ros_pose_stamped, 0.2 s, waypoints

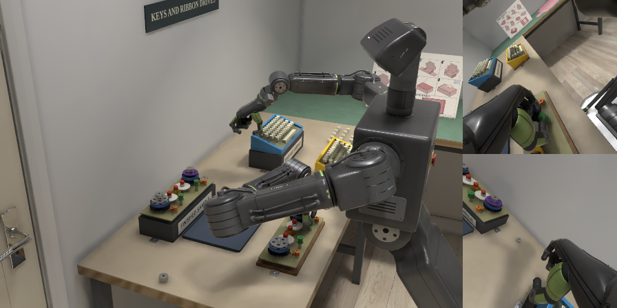R 555 -344 982, 0 0 -100, 98 22 0, 24, tips 16 20 106, 17 74 108, 6 44 74, -10 40 66, -21 39 59. L 230 -51 877, -3 2 -100, 2 100 2, 11, tips 17 -26 108, 18 -59 109, 6 -44 64, -10 -43 58, -22 -42 52. Base. Camera -98 1248 1687, 37 -83 -41, -91 -41 0
right_pose: {position: {x: 0.5549, y: -0.3438, z: 0.9822}, orientation: {x: -0.625, y: -0.780, z: 0.000, w: 0.000}}
right_gripper: {position: 0.0236}
right_thumb: {thumb_x: 0.0163, thumb_y: 0.0201, thumb_z: 0.1064}
right_index: {index_x: 0.0168, index_y: 0.0736, index_z: 0.1075}
right_middle: {middle_x: 0.0060, middle_y: 0.0437, middle_z: 0.0742}
right_ring: {ring_x: -0.0095, ring_y: 0.0404, ring_z: 0.0659}
right_little: {little_x: -0.0209, little_y: 0.0394, little_z: 0.0594}
left_pose: {position: {x: 0.2300, y: -0.0508, z: 0.8771}, orientation: {x: -0.010, y: -1.000, z: -0.008, w: 0.014}}
left_gripper: {position: 0.0108}
left_thumb: {thumb_x: 0.0173, thumb_y: -0.0257, thumb_z: 0.1083}
left_index: {index_x: 0.0184, index_y: -0.0586, index_z: 0.1087}
left_middle: {middle_x: 0.0062, middle_y: -0.0444, middle_z: 0.0643}
left_ring: {ring_x: -0.0099, ring_y: -0.0426, ring_z: 0.0575}
left_little: {little_x: -0.0220, little_y: -0.0417, little_z: 0.0523}
base: {forward: 0.0000, left: 0.0000, turn_left: 0.000}

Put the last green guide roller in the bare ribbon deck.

right_pose: {position: {x: 0.5894, y: -0.3203, z: 0.9548}, orientation: {x: -0.639, y: -0.769, z: -0.001, w: -0.002}}
right_gripper: {position: 0.0205}
right_thumb: {thumb_x: 0.0167, thumb_y: 0.0216, thumb_z: 0.1061}
right_index: {index_x: 0.0167, index_y: 0.0706, index_z: 0.1069}
right_middle: {middle_x: 0.0060, middle_y: 0.0438, middle_z: 0.0736}
right_ring: {ring_x: -0.0095, ring_y: 0.0404, ring_z: 0.0652}
right_little: {little_x: -0.0207, little_y: 0.0395, little_z: 0.0592}
left_pose: {position: {x: 0.2379, y: -0.0497, z: 0.8930}, orientation: {x: -0.010, y: -1.000, z: -0.009, w: 0.011}}
left_gripper: {position: 0.0157}
left_thumb: {thumb_x: 0.0173, thumb_y: -0.0257, thumb_z: 0.1067}
left_index: {index_x: 0.0176, index_y: -0.0669, index_z: 0.1077}
left_middle: {middle_x: 0.0062, middle_y: -0.0438, middle_z: 0.0705}
left_ring: {ring_x: -0.0099, ring_y: -0.0415, ring_z: 0.0621}
left_little: {little_x: -0.0215, little_y: -0.0402, little_z: 0.0553}
base: {forward: -0.0005, left: -0.0001, turn_left: 0.000}
